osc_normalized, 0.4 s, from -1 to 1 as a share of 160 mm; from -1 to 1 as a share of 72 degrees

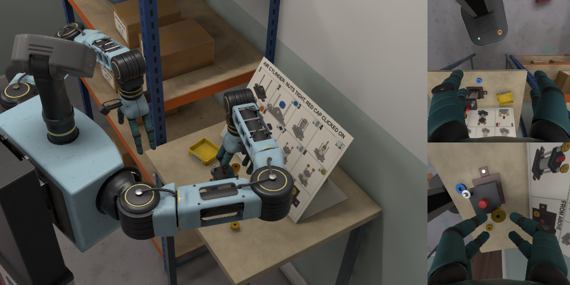R 459 -156 137, -4 -7 -100, 89 -46 0, 35, tips 18 -26 131, 19 26 131, -19 25 131, -19 -25 131. L 290 68 232, 0 0 -100, 27 96 0, 112, tips 19 66 131, 19 -66 131, -19 -66 131, -19 66 131. Base. Camera -340 -859 1255, 51 51 -69, 71 -70 1

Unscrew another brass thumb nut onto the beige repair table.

[-0.040, 0.074, -0.030, 0.000, 0.003, -0.619, 0.36, 0.000, 0.000, 0.000, 0.000, 0.000, 0.000, 0.000, 0.000, 0.000, 0.000, 0.000, 0.000, 0.000, 0.000, 0.000, 0.000, 0.000, 0.000, -1.00, 0.000, 0.000, 0.000, 0.000, 0.000, 0.000, 0.000, 0.000, 0.000, 0.000, 0.000, 0.000, 0.000, 0.000, 0.000]
